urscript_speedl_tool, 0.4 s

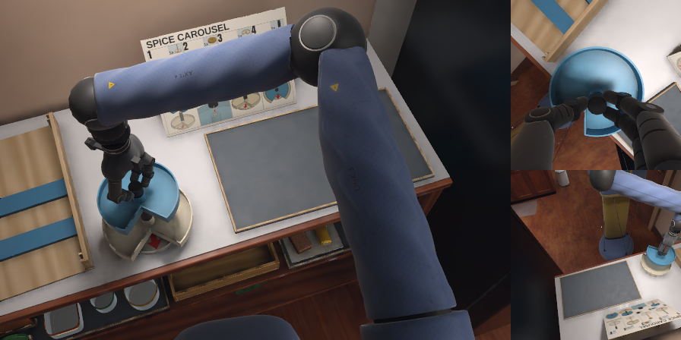R -293 1112 615, 0 100 0, 45 0 89, 23, tips 0 -23 176, 15 21 178, -15 23 177. Base. Camera 1339, 0 86 51, 100 0 0

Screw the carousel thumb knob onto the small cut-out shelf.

speedl(in_tool([0.002, 0.001, 0.002, 0.00, 0.00, 0.89]), a=5)
rq_move(242)
set_thumb([0.000, 0.000, 0.000])
set_index([0.000, 0.000, 0.000])
set_middle([0.000, 0.000, 0.000])
set_base([0.000, 0.000, 0.000])
